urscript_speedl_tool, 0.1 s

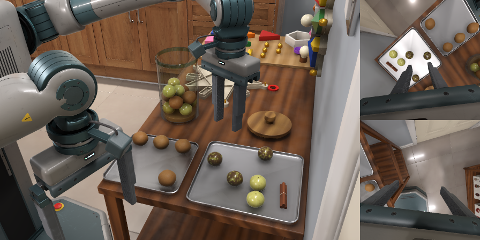R -160 469 401, 0 100 0, -67 0 -74, 128. L 88 478 693, -1 100 -3, -64 2 77, 48. Base. Camera 636, -3 56 83, 100 5 0

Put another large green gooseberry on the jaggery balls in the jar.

speedl(in_tool([0.000, 0.000, 0.000, 0.00, 0.00, 0.00]), a=5) # right
rq_move(0) # right
speedl(in_tool([0.053, -0.213, 0.110, -0.04, -0.08, -0.05]), a=5) # left
rq_move(160) # left
set_base([0.000, 0.000, 0.00])
